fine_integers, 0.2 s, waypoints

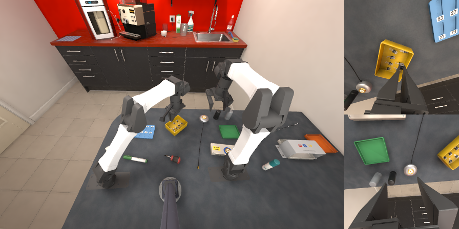R 360 -289 982, 11 -1 -99, -1 100 -1, 75. L 362 -23 900, 4 -4 -100, 67 74 0, 9. Camera -82 -4 1462, 65 -4 -75, -5 -100 0
35985,-28940,98178,-195,30322,-214,7500,36186,-2273,89965,11119,28802,-343,893

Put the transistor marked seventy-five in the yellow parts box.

35980,-28939,98176,-195,30323,-215,7500,36295,-2787,89236,11628,28683,-281,525
